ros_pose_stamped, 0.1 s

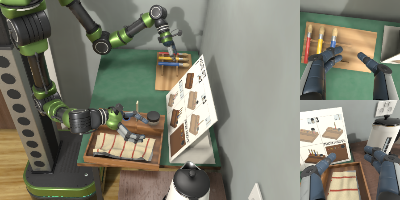R 494 -417 186, 93 -16 -32, -17 -99 0, 69, tips 0 -44 145, 12 42 147, -12 43 146. L 647 152 144, 40 3 -91, 2 -100 -2, 36, tips 0 27 146, 12 -26 147, -12 -26 147. Base. Camera 499 -1165 1017, 2 74 -67, 100 1 3
right_pose: {position: {x: 0.4943, y: -0.4175, z: 0.1863}, orientation: {x: 0.808, y: -0.069, z: 0.583, w: 0.051}}
right_gripper: {position: 0.0692}
right_thumb: {thumb_x: 0.0000, thumb_y: -0.0438, thumb_z: 0.1453}
right_index: {index_x: 0.0115, index_y: 0.0424, index_z: 0.1467}
right_middle: {middle_x: -0.0115, middle_y: 0.0426, middle_z: 0.1464}
left_pose: {position: {x: 0.6465, y: 0.1516, z: 0.1440}, orientation: {x: -0.978, y: -0.006, z: -0.206, w: 0.012}}
left_gripper: {position: 0.0362}
left_thumb: {thumb_x: 0.0000, thumb_y: 0.0272, thumb_z: 0.1455}
left_index: {index_x: 0.0115, index_y: -0.0261, index_z: 0.1467}
left_middle: {middle_x: -0.0115, middle_y: -0.0261, middle_z: 0.1466}
base: {forward: 0.0000, left: 0.0000, turn_left: 0.000}

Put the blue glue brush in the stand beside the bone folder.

right_gripper: {position: 0.0699}
right_thumb: {thumb_x: 0.0000, thumb_y: -0.0446, thumb_z: 0.1452}
right_index: {index_x: 0.0115, index_y: 0.0428, index_z: 0.1467}
right_middle: {middle_x: -0.0115, middle_y: 0.0429, middle_z: 0.1465}
left_pose: {position: {x: 0.6828, y: 0.1963, z: 0.1317}, orientation: {x: -0.995, y: 0.003, z: -0.099, w: 0.007}}
left_gripper: {position: 0.0359}
left_thumb: {thumb_x: 0.0000, thumb_y: 0.0276, thumb_z: 0.1448}
left_index: {index_x: 0.0115, index_y: -0.0264, index_z: 0.1465}
left_middle: {middle_x: -0.0115, middle_y: -0.0259, middle_z: 0.1468}
base: {forward: 0.0000, left: 0.0001, turn_left: 0.000}
